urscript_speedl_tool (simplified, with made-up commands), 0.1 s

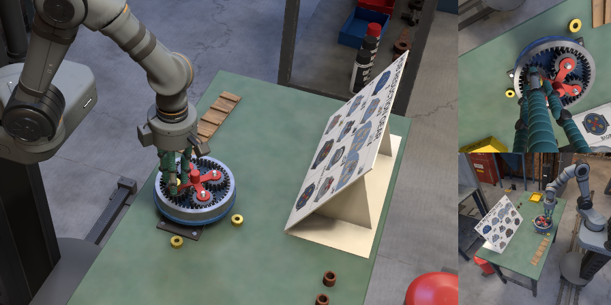R -85 1044 984, 0 100 1, 5 -1 100, 30. Base. Camera 1135, 2 70 72, 100 -3 0

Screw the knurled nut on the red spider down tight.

speedl(in_tool([0.000, 0.000, 0.000, 0.00, 0.00, 0.00]), a=5)
rq_move(174)
set_base([0.000, 0.000, 0.00])
